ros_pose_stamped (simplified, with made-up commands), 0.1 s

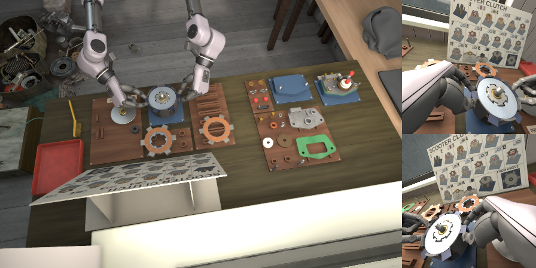R 358 -56 73, 2 80 -60, 98 -14 -15, 5, tips 14 32 124, 22 60 126, 5 44 63, -12 42 57, -28 39 52. L 358 84 73, 2 -71 -70, -98 -16 13, 6, tips 14 -32 124, 22 -60 125, 5 -44 64, -12 -42 56, -28 -39 52. Base. Camera 863 85 814, -41 6 -91, 15 99 0
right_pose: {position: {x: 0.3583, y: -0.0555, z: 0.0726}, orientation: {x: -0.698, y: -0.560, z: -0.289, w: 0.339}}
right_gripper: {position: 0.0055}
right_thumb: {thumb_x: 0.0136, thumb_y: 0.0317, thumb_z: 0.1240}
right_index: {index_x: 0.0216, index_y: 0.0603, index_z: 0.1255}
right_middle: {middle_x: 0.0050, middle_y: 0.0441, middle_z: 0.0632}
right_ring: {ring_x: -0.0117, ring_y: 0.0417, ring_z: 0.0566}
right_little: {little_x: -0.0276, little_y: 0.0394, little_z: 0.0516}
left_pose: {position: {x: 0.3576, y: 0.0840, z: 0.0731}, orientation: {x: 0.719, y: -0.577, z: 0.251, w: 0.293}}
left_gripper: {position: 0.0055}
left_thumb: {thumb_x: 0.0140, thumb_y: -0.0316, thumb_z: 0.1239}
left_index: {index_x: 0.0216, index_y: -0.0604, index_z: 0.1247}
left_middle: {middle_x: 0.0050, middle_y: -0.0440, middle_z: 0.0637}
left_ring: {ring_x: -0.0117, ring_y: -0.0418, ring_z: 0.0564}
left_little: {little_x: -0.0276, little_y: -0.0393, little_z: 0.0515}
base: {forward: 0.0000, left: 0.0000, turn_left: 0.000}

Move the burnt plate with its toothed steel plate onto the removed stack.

right_pose: {position: {x: 0.3607, y: -0.0557, z: 0.0914}, orientation: {x: -0.696, y: -0.552, z: -0.291, w: 0.356}}
right_gripper: {position: 0.0000}
right_thumb: {thumb_x: 0.0166, thumb_y: 0.0484, thumb_z: 0.1189}
right_index: {index_x: 0.0207, index_y: 0.0438, index_z: 0.1191}
right_middle: {middle_x: 0.0050, middle_y: 0.0445, middle_z: 0.0628}
right_ring: {ring_x: -0.0116, ring_y: 0.0421, ring_z: 0.0564}
right_little: {little_x: -0.0273, little_y: 0.0394, little_z: 0.0516}
left_pose: {position: {x: 0.3595, y: 0.0835, z: 0.0929}, orientation: {x: 0.719, y: -0.570, z: 0.250, w: 0.309}}
left_gripper: {position: 0.0000}
left_thumb: {thumb_x: 0.0169, thumb_y: -0.0466, thumb_z: 0.1192}
left_index: {index_x: 0.0207, index_y: -0.0454, index_z: 0.1189}
left_middle: {middle_x: 0.0050, middle_y: -0.0443, middle_z: 0.0630}
left_ring: {ring_x: -0.0115, ring_y: -0.0413, ring_z: 0.0566}
left_little: {little_x: -0.0273, little_y: -0.0393, little_z: 0.0516}
base: {forward: -0.0001, left: 0.0002, turn_left: 0.000}
